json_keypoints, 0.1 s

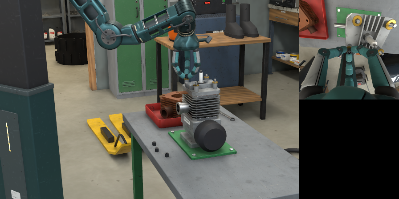R 358 -356 259, -1 0 -100, -90 -44 1, 12, tips 0 -15 151, 13 7 152, -12 7 152. Base. Camera -1030 -1164 664, 78 55 -30, 57 -82 -3
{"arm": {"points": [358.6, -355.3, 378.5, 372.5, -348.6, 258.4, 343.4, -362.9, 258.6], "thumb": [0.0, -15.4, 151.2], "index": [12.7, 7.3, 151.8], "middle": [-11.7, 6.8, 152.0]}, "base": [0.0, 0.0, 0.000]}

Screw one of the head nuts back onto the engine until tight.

{"arm": {"points": [358.8, -357.4, 379.4, 366.7, -351.9, 259.4, 349.4, -361.8, 259.4], "thumb": [0.0, -5.4, 147.2], "index": [-0.3, 0.3, 143.8], "middle": [1.3, -1.2, 144.0]}}
